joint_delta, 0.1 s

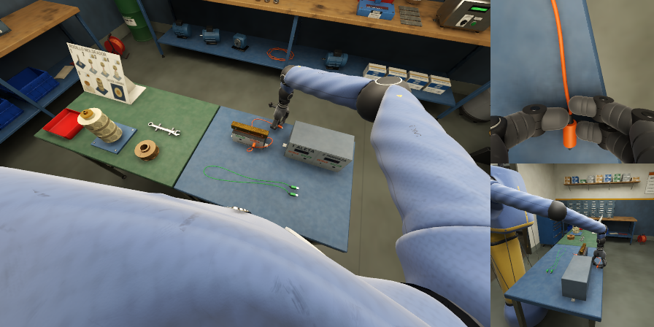R joints 77 -5 -111 52 -66 1 161, 850 161 2, 0 0 -100, 98 -20 0, 2, tips 0 -15 156, 15 5 160, -15 14 160. Torso joints 869. Base. Camera 116 27 864, 40 21 -89, 45 -89 0

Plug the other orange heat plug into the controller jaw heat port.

R500501500501500500500498t500503500i500496499m500496499 B500500500
